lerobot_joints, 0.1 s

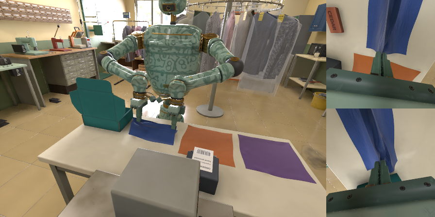R joints 78 22 -96 91 93 -92 15, 481 -78 895, 13 -2 -99, 99 -8 13, 2. L joints 78 28 -96 91 93 -86 -2, 496 116 895, 13 -2 -99, -99 8 -13, 2. Torso joints 382. Base. Camera 1145 218 1328, -87 -21 -45, -25 97 2
{"right_j1.pos": 77.7, "right_j2.pos": 21.8, "right_j3.pos": -96.0, "right_j4.pos": 90.8, "right_j5.pos": 92.8, "right_j6.pos": -91.7, "right_j7.pos": 15.0, "right_grip.pos": 2, "left_j1.pos": 78.5, "left_j2.pos": 27.9, "left_j3.pos": -96.4, "left_j4.pos": 90.9, "left_j5.pos": 93.0, "left_j6.pos": -86.1, "left_j7.pos": -1.9, "left_grip.pos": 2, "t1.pos": 382.0, "forward.pos": 0.0, "left.pos": 0.0, "turn_left.pos": 0.0}

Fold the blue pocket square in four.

{"right_j1.pos": 81.7, "right_j2.pos": 21.8, "right_j3.pos": -96.1, "right_j4.pos": 95.3, "right_j5.pos": 89.3, "right_j6.pos": -94.0, "right_j7.pos": 20.7, "right_grip.pos": 1, "left_j1.pos": 81.6, "left_j2.pos": 31.1, "left_j3.pos": -95.5, "left_j4.pos": 97.5, "left_j5.pos": 87.6, "left_j6.pos": -86.3, "left_j7.pos": 2.3, "left_grip.pos": 0, "t1.pos": 382.0, "forward.pos": -0.1, "left.pos": -0.1, "turn_left.pos": 0.0}
